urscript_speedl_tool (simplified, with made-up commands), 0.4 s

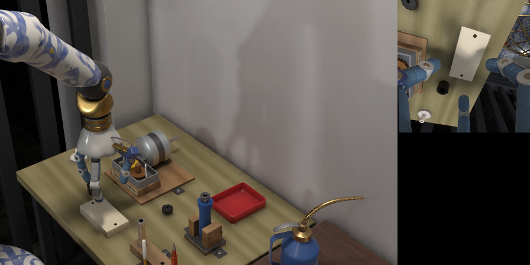R -207 854 1111, 0 100 0, -90 0 -43, 71, tips 0 -44 147, 37 21 147, -37 22 147. Base. Camera 950, 0 55 84, 100 0 0

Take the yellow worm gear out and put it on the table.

speedl(in_tool([-0.139, -0.125, -0.073, 0.01, -0.01, 0.87]), a=5)
rq_move(192)
set_thumb([0.000, 0.042, 0.000])
set_index([-0.030, -0.018, 0.000])
set_middle([0.031, -0.018, 0.000])
set_base([0.000, 0.000, 0.000])
